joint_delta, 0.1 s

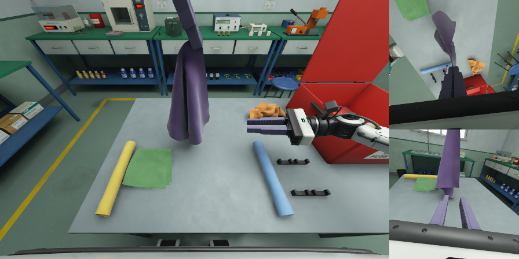R joints 60 75 -78 96 -16 51 -99, 478 -206 953, 26 93 -26, 96 -27 0, 30. L joints 144 11 -124 67 -23 77 127, 495 -5 1214, 11 -39 -92, 99 -6 14, 2. Torso joints 332. Base. Head 0 48. Camera 149 0 1299, 67 0 -74, 0 -100 0

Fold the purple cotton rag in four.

L500500500500500500501498 B500500500
